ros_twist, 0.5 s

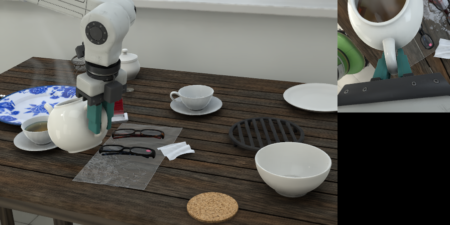R 690 -156 123, 8 19 -98, 92 -38 0, 19. Camera -238 -714 618, 84 36 -41, 38 -93 -4

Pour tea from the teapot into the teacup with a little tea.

twist: {linear: {x: 0.058, y: -0.071, z: 0.009}, angular: {x: 0.22, y: -0.10, z: -0.24}}
gripper: {position: 0.000}
